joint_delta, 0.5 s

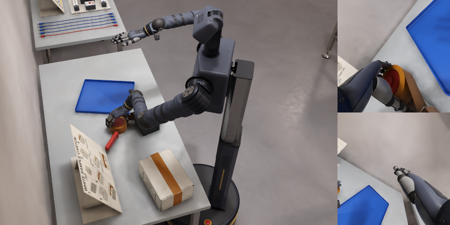R joints 45 78 -47 122 58 -35 28, 539 -273 387, 37 17 -91, 83 38 41, 30, tips 56 104 74, 26 144 97, 4 153 102, -18 145 98, -39 123 85. L joints 45 -3 -86 57 5 -84 95, 545 -5 38, 2 20 -98, -91 -40 -10, 96, tips 16 14 122, 21 -106 123, 4 -105 125, -13 -101 122, -27 -92 108. Torso joints 838. Base. Camera -59 1381 1648, 15 -69 -71, -97 -23 2

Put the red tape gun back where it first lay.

R501499500498502500498499t500499501i500500500m500500500r500500500l500500500 L499487488490490523487493t498474503i499538503m501530499r500506501l500500500 B500500500
